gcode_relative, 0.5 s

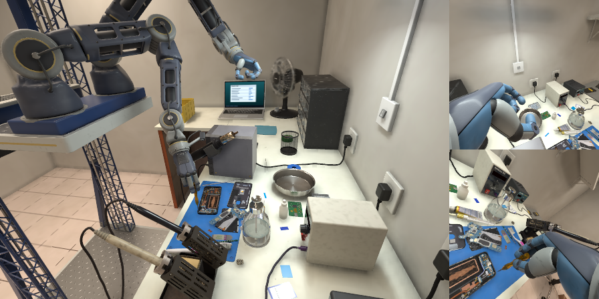R 586 -115 112, 12 -1 -99, 46 -88 6, 1, tips 13 33 103, 20 46 105, 4 48 105, -9 32 49. L 723 154 389, 0 -71 -71, -100 0 0, 14, tips 14 -21 91, 14 -58 92, 5 -36 62, -9 -34 55. Camera 813 -630 516, -21 87 -45, 98 20 -6

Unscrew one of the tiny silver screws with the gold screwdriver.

T1 G91 G1 X-1.1 Y-2.2 Z-1.6 A0.3 B0.2 C-57.1 S0.0
T2 G91 G1 X0.0 Y0.5 Z-0.1 A0.0 B0.0 C0.0 S14.1
